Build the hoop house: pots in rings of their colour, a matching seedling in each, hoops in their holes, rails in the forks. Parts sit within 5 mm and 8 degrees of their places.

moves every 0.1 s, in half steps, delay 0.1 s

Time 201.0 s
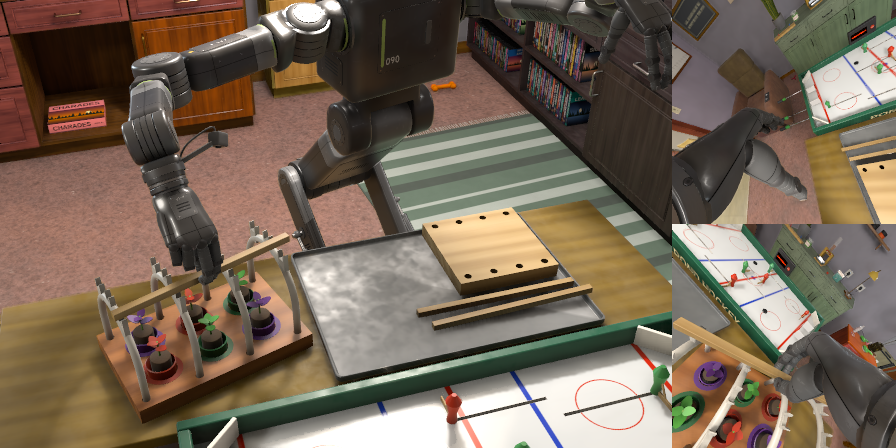C536 R444693492500600500553500415008t515535624i524557626m507559625r490542556l478541551e416655587 L618638551500600500450500587096t515512623i521394624m504394625r487393622l472396602e627639630

R500502504498510500500
R500500504
R502498502500502500500
hold
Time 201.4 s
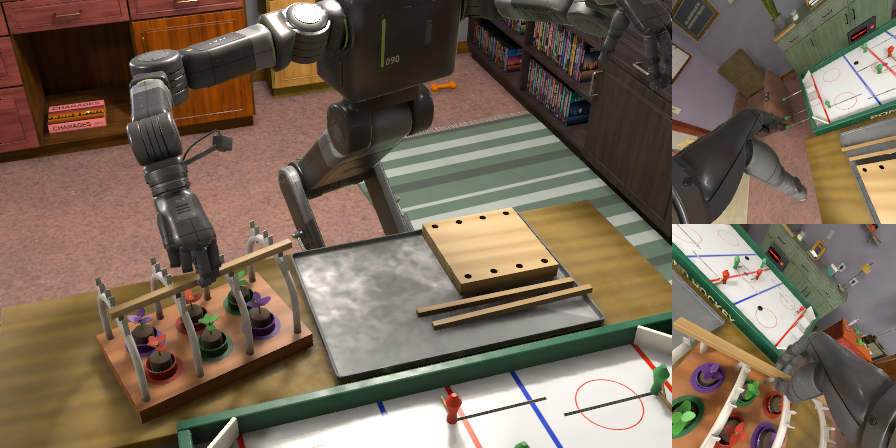C536 R443694492500600499548499412008t515535624i524557626m507559625r490542556l478541551e415655588 L618638551500600500450500587096t515512623i521394624m504394625r487393622l472396602e627639630

R502496502t503510497r500501500
hold
hold
R502498502
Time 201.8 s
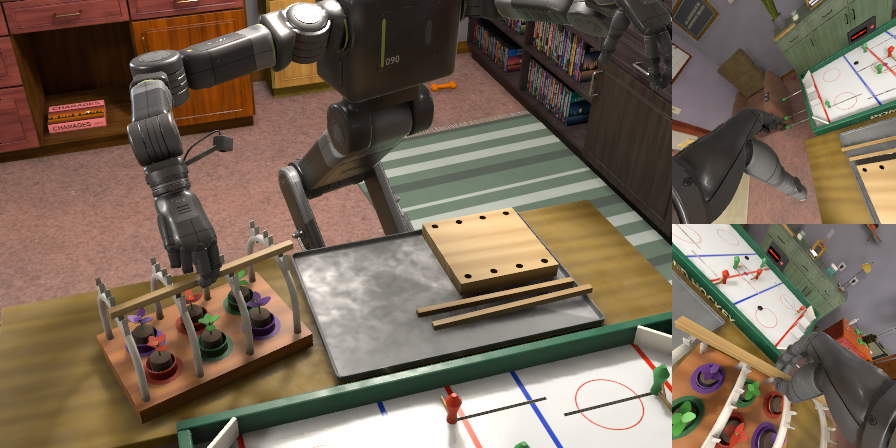C536 R443694492500600499547499412008t515535624i524557626m506559625r490543556l478541551e415655588 L618638551500600501450500587096t515512623i521394624m504394625r487393622l472396602e627639630

R500500502500498502500
R500504502
R500506504
R502508504
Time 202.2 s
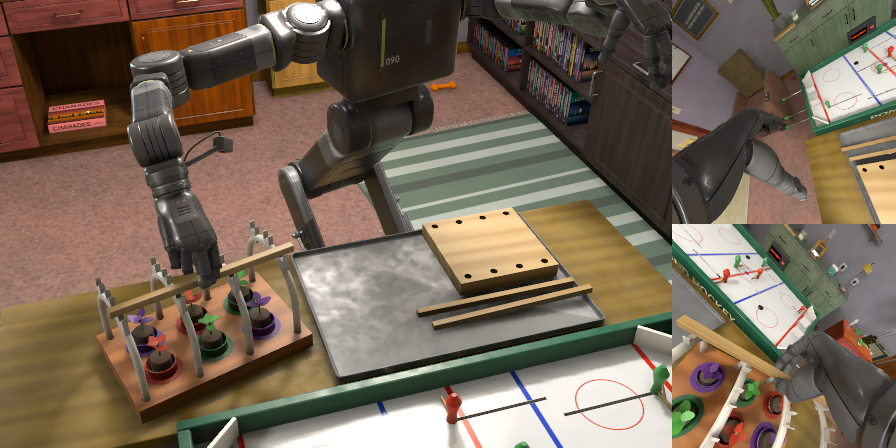C536 R443695492499600499548500412008t515535624i524557626m506559625r490543556l478541551e415655588 L618638551500600500450500587096t515512623i521394624m504394625r487393622l472396602e627639630

R502508504
R502514504
R500518502t501509497
R500514502
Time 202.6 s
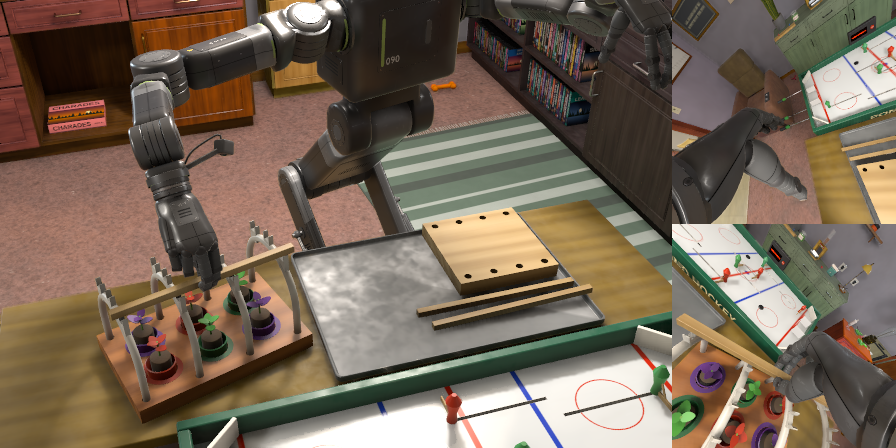C536 R444696492499600499548499412008t516535624i524557626m506559625r490543556l478541551e415655588 L618638551500600500450500587096t515512623i521394624m504394625r487393622l472396602e626639630

hold
hold
R500498504
R500492504
R500486502
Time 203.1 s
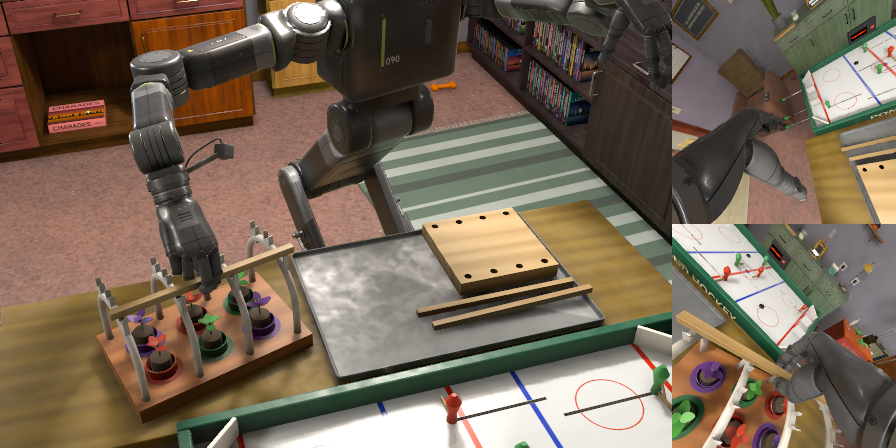C536 R443698492500600499548499412008t516534624i524557626m506558625r490543556l478541551e415655588 L618638551500600500450500587096t515512623i521394624m504394625r487393622l472396602e626639629

R502478502
R502476504
R502478504
R502484504
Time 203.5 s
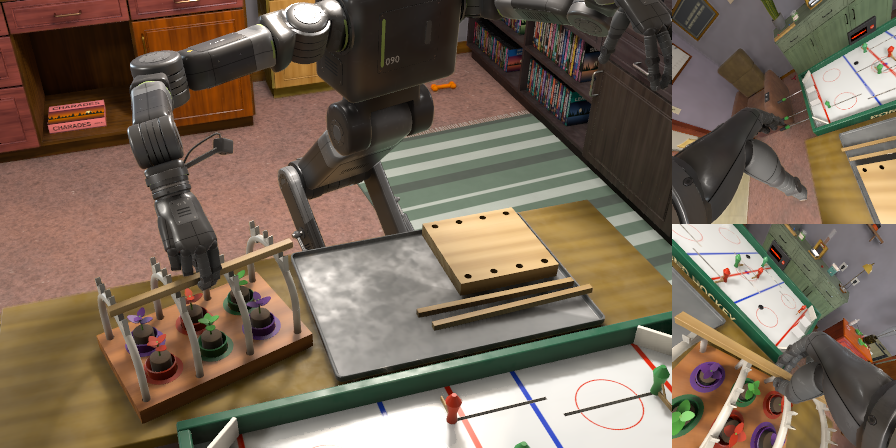C536 R443695492499600499548500412008t516534624i524557626m506559625r490543556l478541551e415655588 L618638551500600500450500587096t515512623i521394624m504394625r487393622l472396602e627639630

R502490504498500502500
R500496504498498504500
R500500504497498506500
R500504504497498506500t500509498m500496498
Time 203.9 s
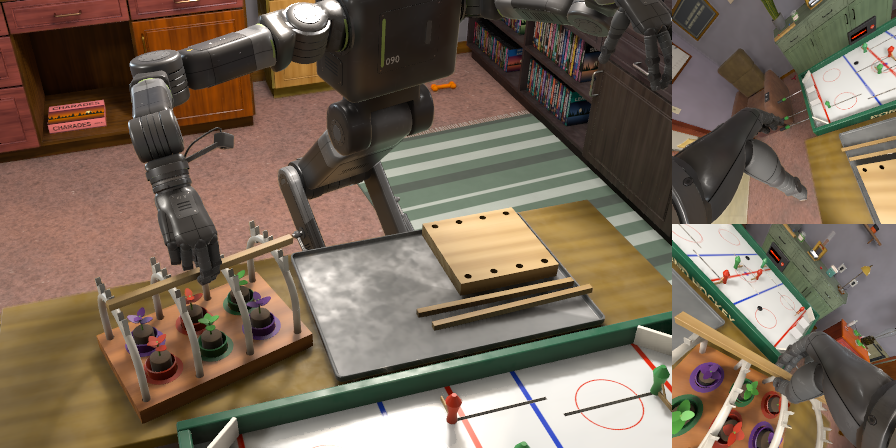C536 R443693492498600498549499413008t516534624i524557626m506559625r490543556l478541551e415655588 L618638551500600500450500587096t515512623i521394624m504394625r487393622l472396602e627639630

R502504504497498506500
hold
hold
hold
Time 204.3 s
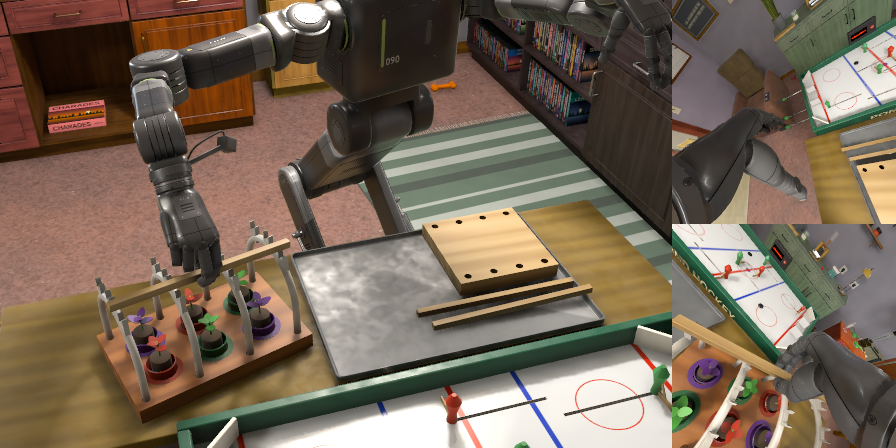C536 R443694492495600497550500413009t515534624i524557625m507558625r490543556l478541551e415655588 L618638551500600500450500587096t515512623i521394624m504394625r487393622l472396602e627639630

R500496504498504500500
R500496504498506500500t500509497i499495498m499497498
R500498504498508500500
R502496504500508498500
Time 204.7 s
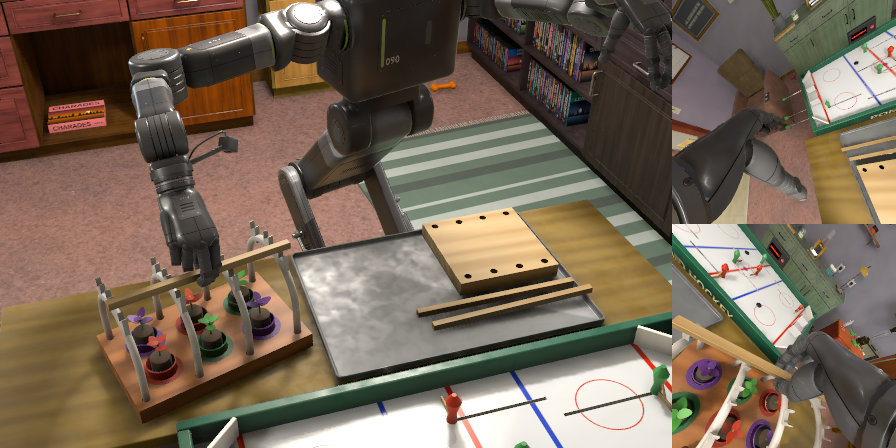C536 R443694492495600496547499412009t515534624i524557625m506559625r490543556l478541551e414654589 L618638551500600500450500587096t515512623i521394624m504394625r487393622l472396602e627639630

Rm500496498
Rt501510497
hold
hold
R500498504500502502500
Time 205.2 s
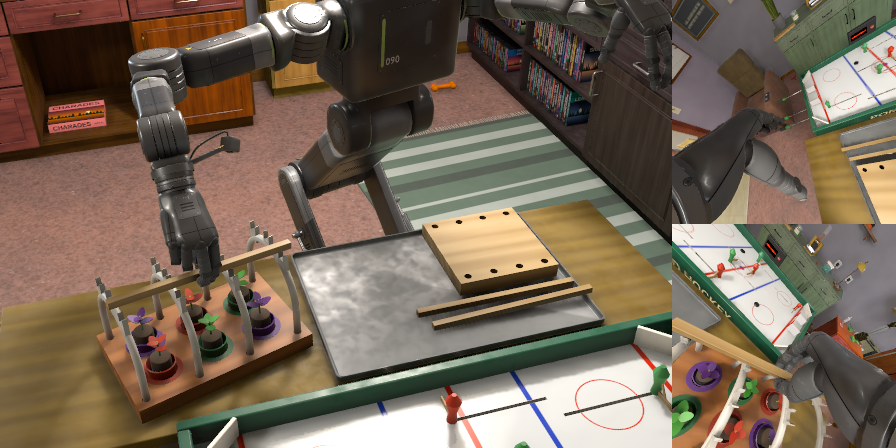C536 R443694492495600497545499411008t514534624i524557625m507559624r490543556l478541551e414654589 L618638551500600501450500587096t515512623i521394624m504394625r487393622l472396602e627639630

R500498504500504502500
R502500504500504500500
R502502502
R502506502500502500500
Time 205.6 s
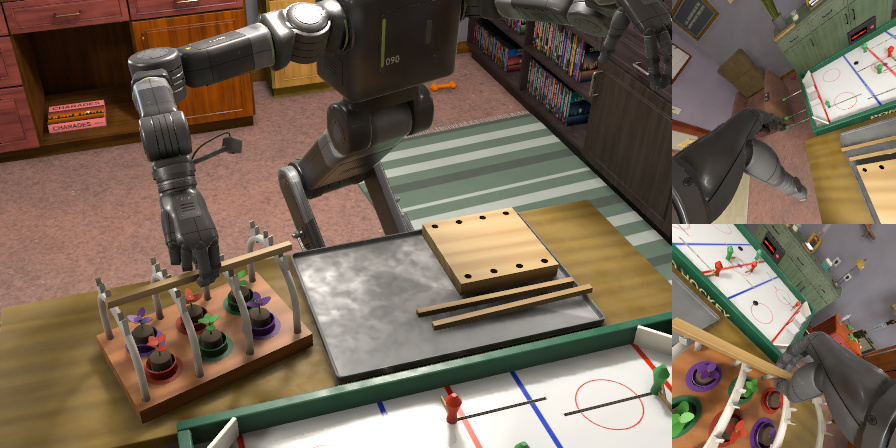C536 R443695492495600497543499410008t514534624i524557625m507559624r490543556l478541551e414654590 L618638551500600500450500587096t515512623i521394624m504394625r487393622l472396602e627639630

R502508502
R502508504
R500506504
R500508502
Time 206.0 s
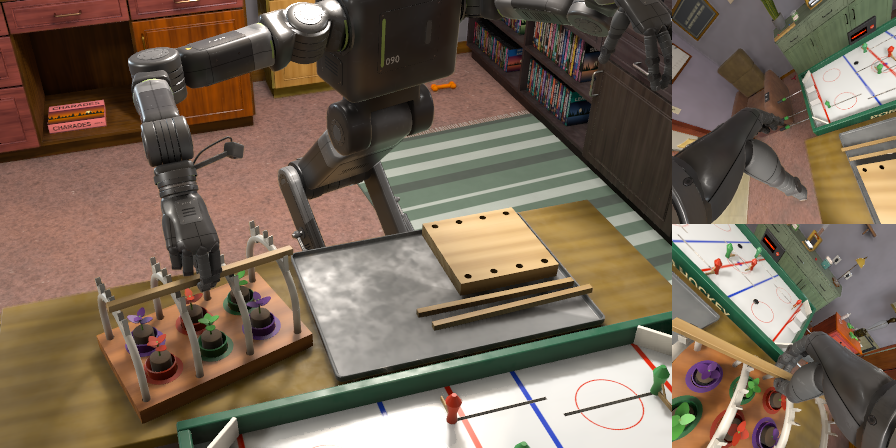C536 R443697492495600497542500409008t514534624i524557625m507559624r490543556l478541551e414654590 L618638551500600501450500587096t515512623i521394624m504394625r487393622l472396602e627639630

R502510502
hold
hold
R500500504
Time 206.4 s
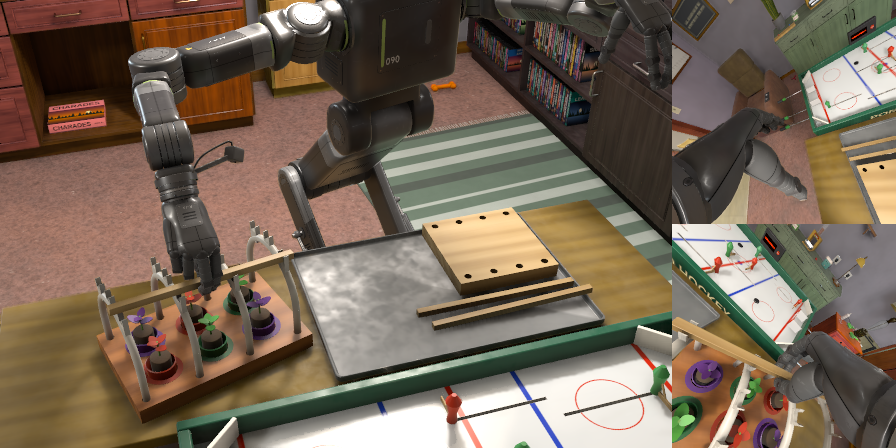C536 R443698492495600497542499409008t514535624i524557625m507559624r490543556l478541551e414654590 L618638551500600500450500587096t515512623i521394624m504394625r487393622l472396602e627639630

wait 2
Rt501505499i499497499m500498499
R500498504t500499500i500499500m500499500
Ri500501500m500501500
Rt500498500i500502500m500502500
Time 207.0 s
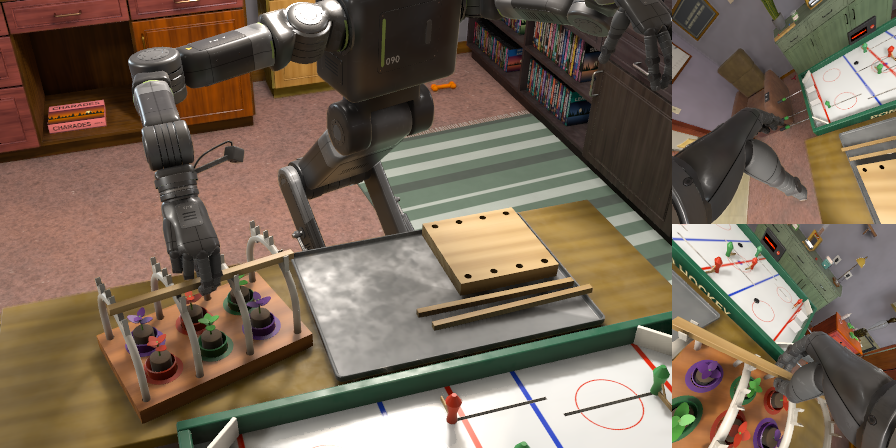C536 R443698492495600497542500409010t514534624i524558626m507560625r490543556l478541551e414654590 L618638551500600501450500587096t515512623i521394624m504394625r487393622l472396602e626639630

Rt500498500i500502500m500502500
R502492502t500497500i500503500m500503500
R502476502t500497500i500503500m500503500
R508458505i500504500r500499501l500499501
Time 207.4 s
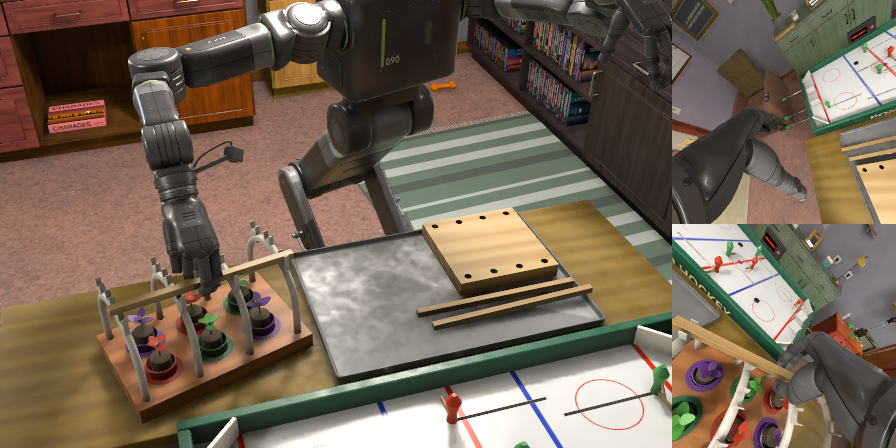C536 R443698492495600497542500409015t514531624i524561626m507563625r490543556l478541551e414654590 L618638551500600500450500587096t515512623i521394624m504394625r487393622l472396602e626639630

R537450511i500504500r500499502l500499502
R573452519500502500500t501498500i500504500m500502500r500500504l501498505
R600468523500504498500m500502501r500499504l500500504
R610482526500504498500l500499503
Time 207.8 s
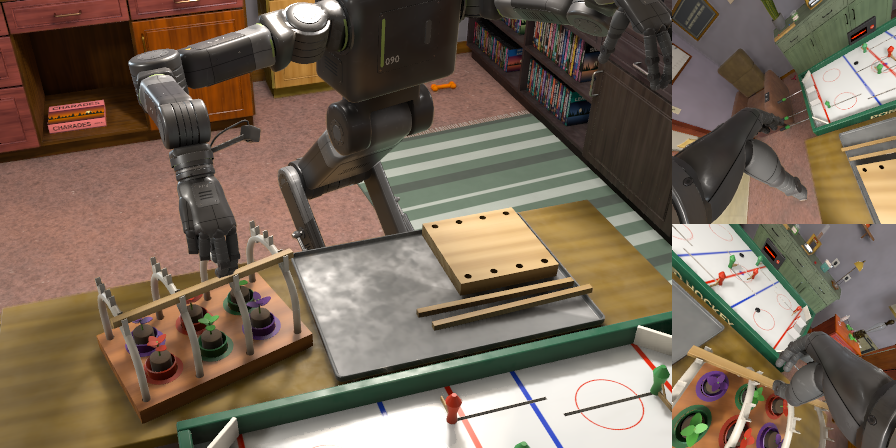C536 R453689494495600497541499409021t514529624i524565626m507565625r490542559l478540554e414654589 L618638551500600500450500587096t515512623i521394624m504394625r487393622l472396602e627639630

R616498529500504498500r500497504l500500502
R614502526500504498500t500499500r500499505
R616508529502504498500l501500502
R616510529502504498500r500500502e540514459
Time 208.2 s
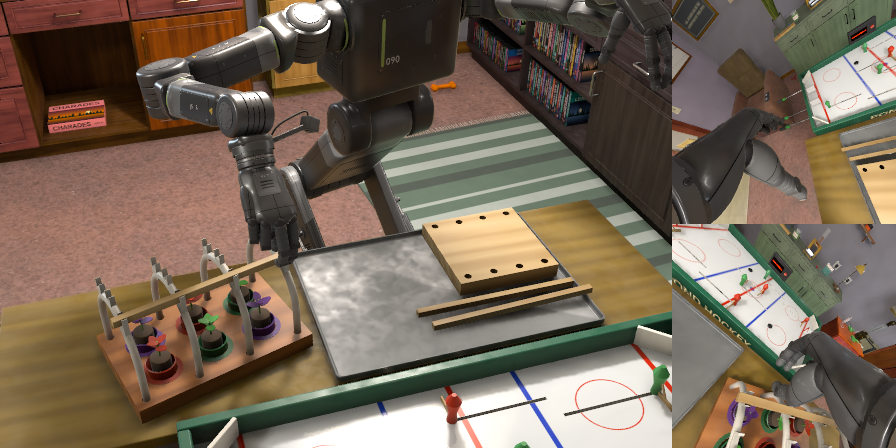C536 R476689499496600497539499408023t515528624i524566626m507566625r490540564l478540557e419657583 L618638551500600501450500587096t515512623i521394624m504394625r487393622l472396602e626639630

R616514529500504498500r500500501l500500502
R612514526500504500500
R612520528500504500500l500500501
R612522528500504498500
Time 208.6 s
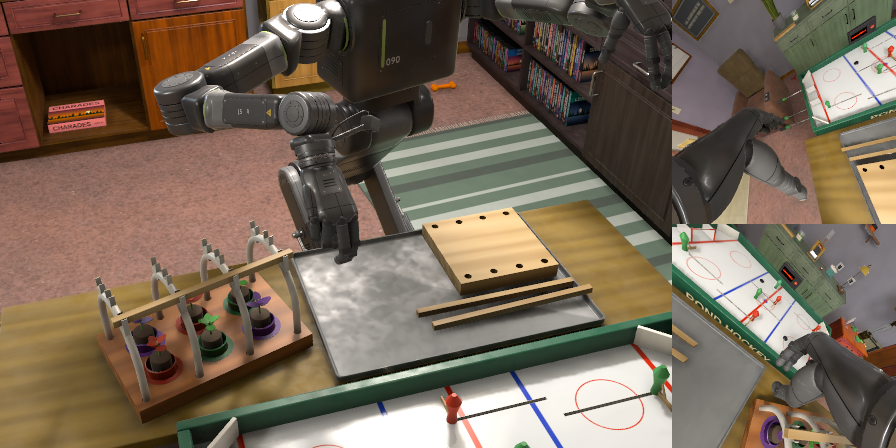C536 R500693505496600498536500407024t515528624i524566626m507566625r490540566l478540559e428660575 L618638551500600501450500587096t515512623i521394624m504394625r487393622l472396602e626639629

R610526528500504498500
R612528528500504498500
R612530528500504498500e580522463
R610532526e583520467
